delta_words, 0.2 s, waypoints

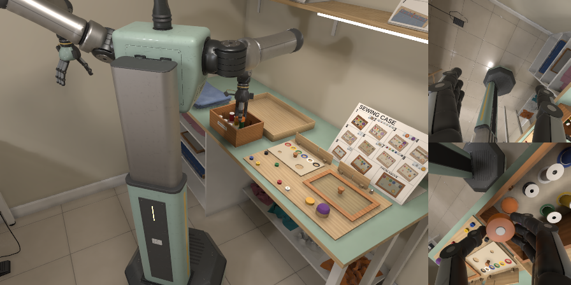R 153 768 1371, -3 97 -26, 14 26 96, 46, tips 0 -31 145, 23 27 146, 0 32 147, -23 27 146. L -641 547 1340, 0 100 0, 65 -1 76, 126, tips 0 76 145, 23 -74 147, 0 -74 147, -23 -74 147. Base. Camera 917, 1 56 83, 100 -2 0

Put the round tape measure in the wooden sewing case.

R left 9 down 6 away 3 tipaway 0 close 15t500504499i500500499m500494499r500500499 L right 0 B500500500
